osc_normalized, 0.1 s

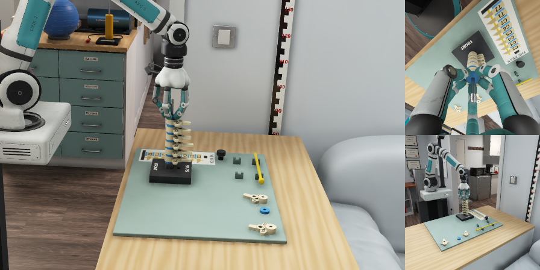R 480 186 223, 0 0 -100, 100 0 0, 24, tips 0 -19 147, 20 -6 147, 12 17 147, -12 17 148, -20 -7 147. Base. Camera 529 -1547 802, 3 94 -35, 100 -1 6

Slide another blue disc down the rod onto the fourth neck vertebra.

[0.000, 0.000, 0.000, 0.000, 0.000, 0.000, 0.68, 0.000, -0.011, 0.003, 0.010, -0.001, 0.003, 0.006, 0.010, 0.004, -0.007, 0.012, 0.004, -0.007, -0.001, 0.002, 0.000, 0.000, 0.000]
